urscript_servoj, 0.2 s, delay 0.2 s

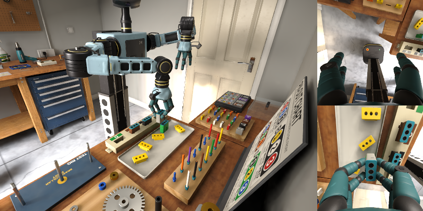R joints 90 65 -93 112 -92 86 47, 442 -273 110, 1 -1 -100, -100 0 -1, 16, tips 19 -14 131, 19 18 131, -19 17 131, -19 -16 131. L joints 103 31 -81 106 -75 102 -13, 407 68 262, 0 0 -100, 0 -100 0, 112, tips 19 66 131, 19 -66 131, -19 -66 131, -19 66 131. Torso joints 746. Base. Camera 738 -850 482, -42 78 -46, 88 48 2
servoj([1.5627, 1.1394, -1.6308, 1.9618, -1.6133, 1.5092, 0.8237]) # right
rq_move(218) # right
set_thumb([0.019, -0.014, 0.131]) # right
set_index([0.019, 0.018, 0.131]) # right
set_middle([-0.019, 0.017, 0.131]) # right
set_ring([-0.019, -0.016, 0.131]) # right
servoj([1.7953, 0.5355, -1.4151, 1.8420, -1.3073, 1.7763, -0.2225]) # left
rq_move(0) # left
set_thumb([0.019, 0.066, 0.131]) # left
set_index([0.019, -0.066, 0.131]) # left
set_middle([-0.019, -0.066, 0.131]) # left
set_ring([-0.019, 0.066, 0.131]) # left
set_torso([0.746])
set_base([0.000, 0.000, 0.0000])

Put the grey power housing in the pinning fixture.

servoj([1.5018, 1.0227, -1.6529, 2.2021, -1.6845, 1.4806, 1.3653]) # right
rq_move(252) # right
set_thumb([0.019, -0.001, 0.125]) # right
set_index([0.019, -0.002, 0.123]) # right
set_middle([-0.019, -0.002, 0.123]) # right
set_ring([-0.019, 0.002, 0.123]) # right
set_base([0.000, 0.000, -0.0002])
